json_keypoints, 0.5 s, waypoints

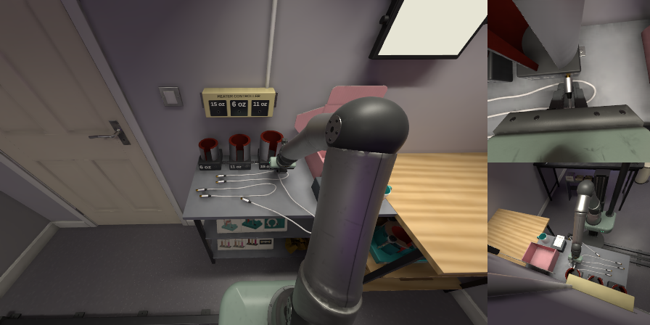R 592 -31 887, 49 0 -87, 0 -100 0, 17. Base. Head -1 43. Camera 15 149 1471, 73 -1 -68, -1 -100 0
{"arm": {"points": [532.5, -31.1, 991.4, 591.8, -13.0, 887.0, 591.7, -49.7, 887.1]}, "base": [0.0, 0.0, 0.000], "head": [-0.015, 0.750]}

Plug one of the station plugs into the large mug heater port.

{"arm": {"points": [545.1, -30.5, 990.9, 605.2, -16.3, 887.0, 605.3, -44.6, 887.0]}, "head": [-0.017, 0.751]}
